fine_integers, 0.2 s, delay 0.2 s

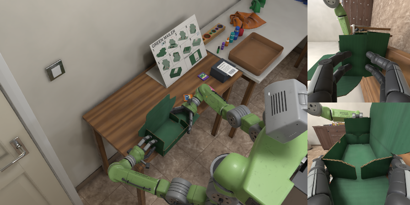R 528 -101 811, -4 97 -22, 100 4 0, 126, tips 19 -84 142, 18 81 144, -18 82 143, -18 -82 143. L 518 115 868, 5 -97 -22, -1 22 -97, 34, tips 18 25 147, 18 -25 146, -18 -25 147, -18 25 147. Base. Camera -10 659 2182, 42 -45 -79, -72 -69 0
52830,-10119,81119,-13435,-13925,-10648,12610,1890,-8416,14199,1842,8082,14359,-1842,8153,14337,-1842,-8152,14339,51818,11462,86821,-629,24339,-19381,3432,1846,2518,14689,1842,-2514,14638,-1842,-2504,14659,-1842,2542,14668,0,0,0

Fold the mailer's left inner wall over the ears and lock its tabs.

52674,-10117,81127,-13436,-13912,-10654,12610,1888,-8294,14301,1842,7834,14508,-1842,8116,14355,-1842,-8115,14357,51828,11357,86281,-628,24344,-19380,3483,1846,2512,14692,1842,-2543,14632,-1842,-2533,14658,-1842,2551,14704,3,10,-2
